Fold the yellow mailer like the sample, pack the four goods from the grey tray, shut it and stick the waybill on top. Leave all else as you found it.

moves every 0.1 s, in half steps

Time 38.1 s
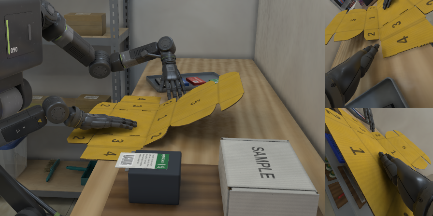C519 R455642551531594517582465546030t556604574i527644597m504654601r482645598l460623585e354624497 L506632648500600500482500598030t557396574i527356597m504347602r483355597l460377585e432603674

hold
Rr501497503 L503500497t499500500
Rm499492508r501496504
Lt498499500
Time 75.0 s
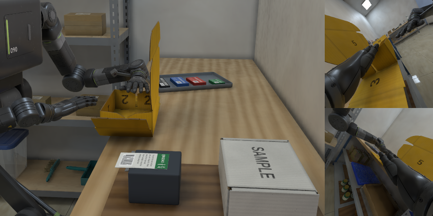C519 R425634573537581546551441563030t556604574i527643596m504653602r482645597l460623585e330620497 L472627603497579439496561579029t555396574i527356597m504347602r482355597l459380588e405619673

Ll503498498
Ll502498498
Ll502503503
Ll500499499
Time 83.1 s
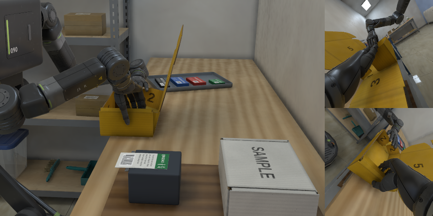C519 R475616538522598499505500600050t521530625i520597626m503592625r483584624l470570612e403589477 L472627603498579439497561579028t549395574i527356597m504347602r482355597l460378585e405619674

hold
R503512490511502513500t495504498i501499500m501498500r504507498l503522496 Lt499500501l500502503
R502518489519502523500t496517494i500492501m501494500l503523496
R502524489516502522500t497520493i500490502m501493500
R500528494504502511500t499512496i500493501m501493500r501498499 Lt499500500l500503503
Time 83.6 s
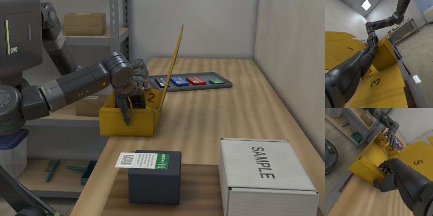C519 R475617537513599508506492599047t518534623i520597626m503595625r487591622l472592608e403590478 L472627602498579439497561579028t549395575i527356597m504347602r482355597l460376584e405619674

R499528498496500506500t500509497m501491500r500494500 Ll499504504
R499530498493500505500t499510497m501492500r501498500 Ll499503503
R501530497493500505500r501500500 Ll499503503
R501530496
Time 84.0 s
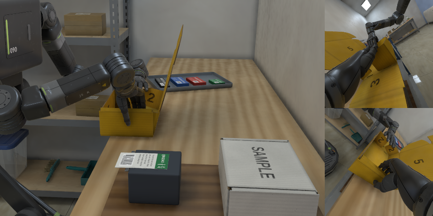C519 R475617537513599507507492599048t518534623i520597626m503595624r487590621l473593608e403590479 L472627603498579439497561579028t549394574i527356597m504347602r482355597l460378585e405619673

Rt498507498i500495501m501494501
R501526496t498501500i501499500m501495501
R501524496
hold
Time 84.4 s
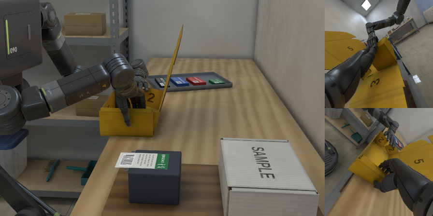C519 R475617537513599507507492599050t517532623i521599625m503595624r487591621l473593608e403590479 L472627603498579439497561579028t549394574i527356597m504347602r482355597l460378585e405619674

R498520494i500498501
R498518494
R498516494
Ll500502503
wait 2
R500516494
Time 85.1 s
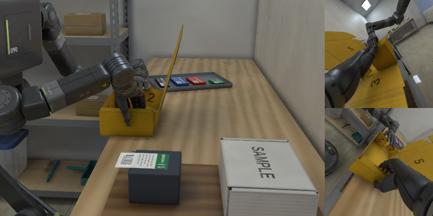C519 R475617537513599507507492599051t516532623i520599626m503596624r487591621l473593608e403590479 L472627603498579439497561579028t549394574i527356597m504347602r482355597l460376584e405619674

Ll500503503
hold
Ll500503503
Ll499503503
hold
Ll499503503
Ll499503503
Ll499503504
hold
R500514494 Ll499502503
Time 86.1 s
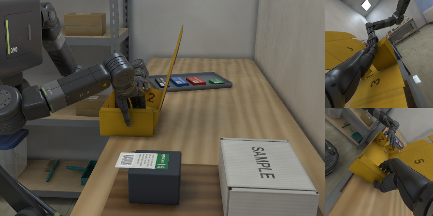C519 R475617537513599507507493599051t516532623i520599626m503596624r487591621l473593608e403590479 L472627603498579439497561579028t549394574i527356597m504347602r482355597l460377585e405619674

hold
Ll500502502
Ll500504504
Ll500503503
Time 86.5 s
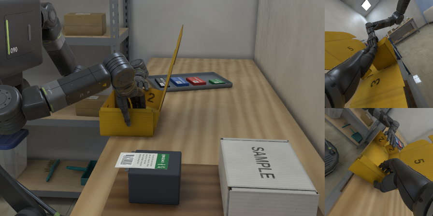C519 R475617537512599506507493600051t516532623i520599626m503596624r487591621l473593608e403590479 L472627603498579439497561579028t549394574i527356597m504347602r482355597l460377585e405619674

Ll499503504
hold
hold
Ll499505506
R498512494 Ll499506507
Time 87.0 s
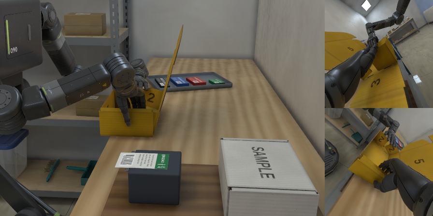C519 R475617537512599506507493600051t516532623i520599626m503596624r487591621l473593608e403590479 L472627603498579439497561579028t549394574i527356597m504347602r482355597l460376584e405619674

hold
Ll499506506
Ll499506506
hold
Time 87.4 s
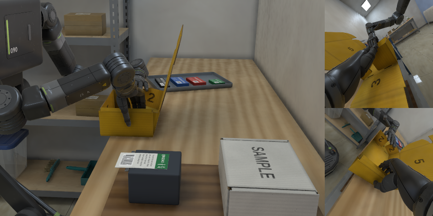C519 R475617537512599506507493600051t516532623i520599626m503596624r487591621l473593608e403590479 L472627603499579439498561579028t549394574i527356597m504347602r482355597l460379587e404619674

Ll500502502
hold
Ll500502501
R500512494 Ll500501501
R500510494
hold
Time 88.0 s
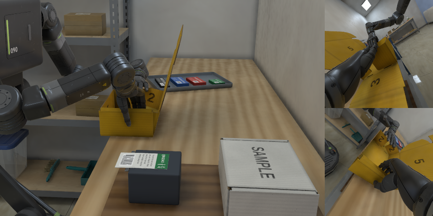C519 R475617537512599506507493600051t516532623i520599626m503596624r487592621l473593608e403590479 L472627603498579439497561579027t549394574i527356597m504347602r482355597l461377585e405619674

Ll499502502
Lt500500502
Rt500502500
hold
Lt502502501
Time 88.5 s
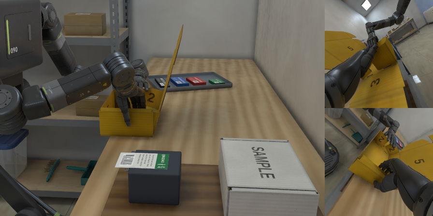C519 R475617537512599506507493600051t516532624i520599626m503596624r487592621l473593608e404589479 L472627603498579439497561579027t550394574i527356597m504347602r482355597l461377585e405619674

Lt504503501
Rt500503500i500498501m500507500r500507500l500506497 Ll498502503
Rt501508499i500494502m500511499r500510499l500508496 Lt502501502
Rt502513498m500514499r501512498 Lt501501502l498503503
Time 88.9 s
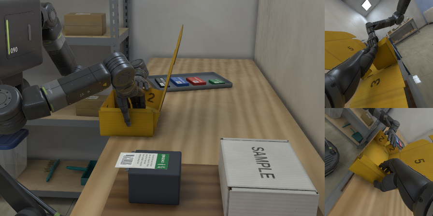C519 R475617537512599506507494600053t516534624i520601626m503602624r487597621l473595607e403589479 L472627603498579439497561579028t552395574i527356597m504347602r482355597l460376584e405619674

R499508498t502514496i500494502r500508499l499506497 Lt499501502l499503503
Rt502512496i500495501m500499500r500503501 Lt501502501
Rt501506498m500494501r499499501 Lt501501501l499502502
Rt501503498i501495502m500493501r500497501l499504498 Lt502501501
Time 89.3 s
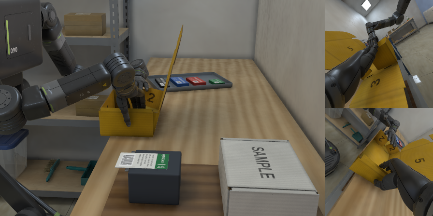C519 R475617536512599505507494600052t517537624i520602625m503606624r487604621l473598605e403589479 L472627602498579439497561579028t551395574i527356597m504347602r482355597l460377585e405619674

hold
Lt501501502
Rt501500500i501499500 Lt500501502
Rt501502499
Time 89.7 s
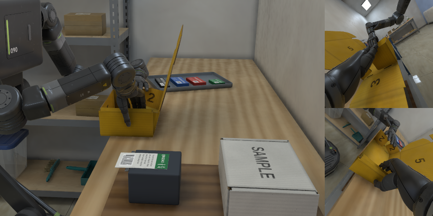C519 R475618536512599505507494600053t517535623i520603625m503603624r487602621l472600604e404589479 L472627602498579439497561579028t551395574i527356597m504347602r482355597l460377585e405619674

R500506500t502504499
Rt502506498i501496502
Rt503507497i501494502m500499500 Ll498503503
R499498498510500505500
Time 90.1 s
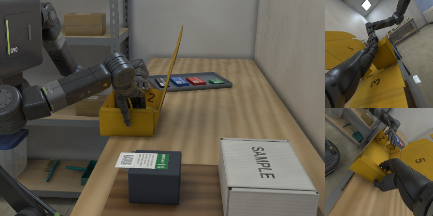C519 R475618536511599505507494600052t518536623i521603625m503603624r487602621l472601604e404589479 L472627602498579439497561579028t550394574i527356597m504347602r482355597l460377585e405619674

R497488497530502512500
R495480493550502514500t500498502i499498501
R496474489559502510500t500500502 Ll499502502
R498480490550500503500i497499500 L494510500502500512500
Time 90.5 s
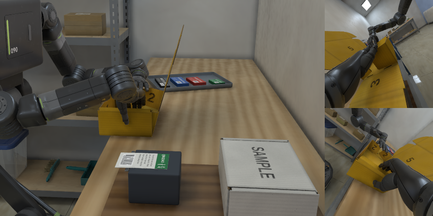C519 R474614536504594535509465593054t518532625i520601626m503602624r487602621l472601604e401593479 L472627602498579439497561579028t550395574i527356597m504347602r482355597l460378585e405619674

R500488494528500500500t500505500 L484510502502502523500
Rt501509498i499501500 L474510503503504531500
Rt500508498i501506498 L472510504501504532500
L474510503502504533500
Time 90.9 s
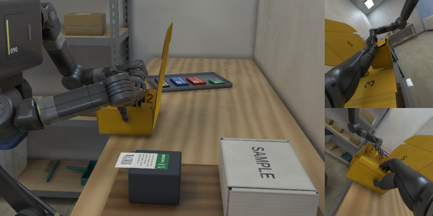C519 R474613536505591542509458590052t518536625i519603625m503602624r487602621l472601604e399595480 L467627603485578439490560579028t551395575i527356597m504347602r482355597l461377584e404618675

L473512501502504533500l498503504
Rt499497499i501497501 L479512501503504531500
Rt499493500
Rt498490500m500499501 L502510499504500505500l497503503
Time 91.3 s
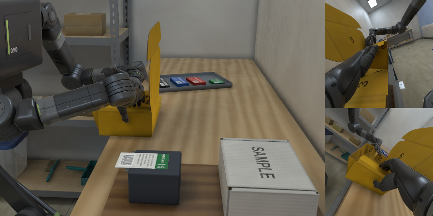C519 R474613536505591542509458590056t517532624i520602625m503602624r487602621l472601604e399595480 L463627603475575439484559579029t551395575i527356597m504347602r482355597l461375584e403618676

Rt499497499 L512508498503496486500l496503503
Rt500503500i500497501 L518504496502494471500
Rt501506500i500495501m500501499 L524500495501494463500l497503503
Ri500494502 L526500495503494467500t499501501l499502502
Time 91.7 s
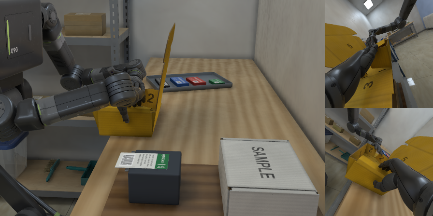C519 R474613536504591542509458590054t517532624i520599626m503602625r487602621l472601604e400595480 L467626603492579439494561579028t552395574i527356597m504347602r482355597l458379587e402619675

Ri500494501 L528504496503496478500l500502502
Rt501507499i500494502 L528510496502498487500
Rt502510497i499497500 L531512497502498493500
Ri499497501 L523514498503500501500t503502502l501501500
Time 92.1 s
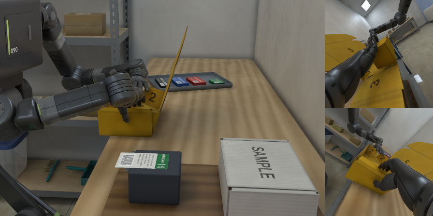C519 R474613536504591542509458590051t517535624i520597626m503603624r487602621l472601604e400595480 L473627602500579439498561579028t550395573i527356597m504347602r482355597l459379587e404619674

Ri499500500 L508514499501502515500t502501502l501500500
L496516499501502521500t503502502l501499499
Ri500504499 Lt501501502
Lt499501502
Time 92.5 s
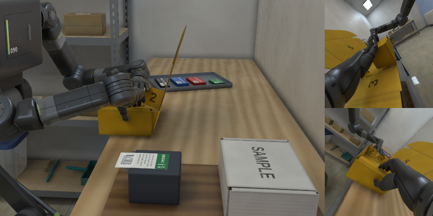C519 R474613536505591542509458590049t517537623i520600626m503603624r487602621l472601604e400595480 L472627603495579439495561579028t551395574i527356597m504347602r482355597l462376584e405619673

Lt500501502
Ri501502499 Lt500501502l498503503
Ri502501500 Ll497503503
Ri502503499
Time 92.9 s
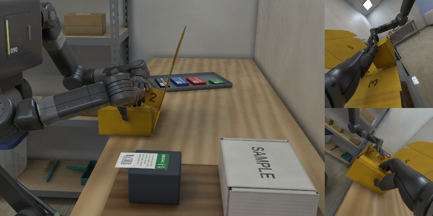C519 R474613536505591542509458590050t518538623i521602625m503603624r487602621l472601604e400595480 L472627603495579439495561579028t550395574i527356597m504347602r482355597l462377584e405619673

R500498500504500501500i502506498 Ll496503503
R497490492526504497500i501506498
R491484482551506494500i500501500m500499501e463536503
R487478460562512490500i499496501m500498501e449542501
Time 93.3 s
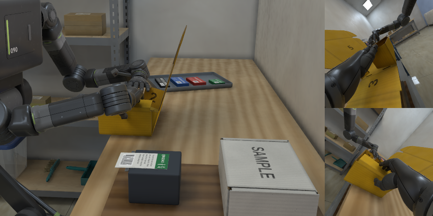C519 R472611535508580559510440579050t518540622i522607624m503603624r487602621l472601604e396598480 L472627603495579438495561579028t550395574i527356597m504347602r482355597l460377584e405619673

R487474441560518491500i498495502m500499501e444538499 Ll497503504
R488468421551528500500e441530490
R489464412544532516500e440520482 Ll498503504
R493460428539534541500e445508473 Ll498503503
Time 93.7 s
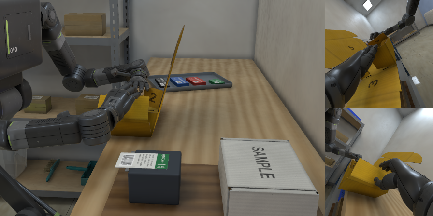C519 R470603521519557580525419553046t519542622i520603625m503602625r487602621l472601604e385604478 L472627603496579438495561579028t550395575i527356597m504347602r482355597l460376584e405619673

R499458449537532565500
R501458468538530580500i501500500
R502456471538528582500m501500500r500501500 L504514499l498504504
R499458473539528584500e447470453
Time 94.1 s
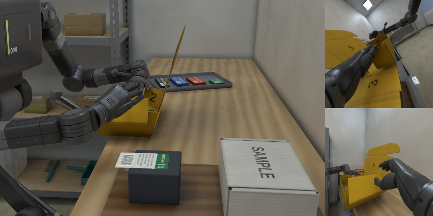C519 R470595514510544589570433525045t519542621i521602625m504602625r487603621l472601604e376603472 L472627603495579438495561579028t550395574i527356597m504347602r482355597l460377585e405619673

R499458473539528584500e447456447
R500460472540528586500e449442442 Ll498504504
R509460473537526582500
R542462470531510574500
